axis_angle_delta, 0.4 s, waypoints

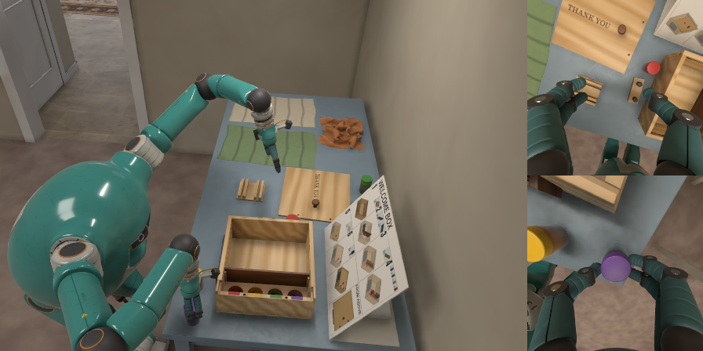R 362 -190 67, 0 -1 -100, 49 -87 1, 35, tips 0 -27 145, 12 26 146, -12 25 146. L 523 294 235, 24 10 -97, 34 -94 -1, 80, tips 0 49 145, 12 -48 147, -12 -48 147. Base. Camera 617 -838 1090, -9 77 -63, 99 14 4

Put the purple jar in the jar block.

right position: 0.0 0.0 0.7; gripper: 1.9; thumb: 0.0 1.0 -0.3; index: 0.0 -0.8 -0.2; middle: 0.0 -0.9 -0.2
left gripper: 8.0; thumb: 0.0 0.0 0.0; index: 0.0 -0.1 0.0; middle: 0.0 0.0 -0.1
base: 0.0 0.0 0.0
